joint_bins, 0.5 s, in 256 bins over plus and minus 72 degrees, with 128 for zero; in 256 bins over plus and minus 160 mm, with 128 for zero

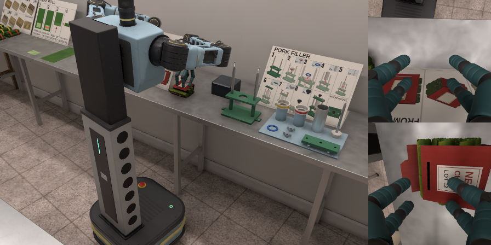R joints 75 6 -91 76 92 -93 60, 397 27 853, -31 -6 -95, 94 16 -31, 47, tips 19 -32 131, 19 31 131, -19 31 131, -19 -31 131. L joints 98 64 -110 118 105 -87 -30, 343 240 910, -34 -6 -94, -17 98 0, 50, tips 19 33 131, 19 -33 131, -19 -33 132, -19 33 131. Torso joints 686. Base. Camera -738 -1045 1639, 61 57 -55, 69 -73 0

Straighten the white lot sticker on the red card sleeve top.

135 135 127 155 116 135 148 181 128 115 128 128 142 128 128 143 127 128 115 128 128 128 128 128 128 128 128 114 128 128 128 128 128 128 128 128 128 128 128 128 128 128 128 128
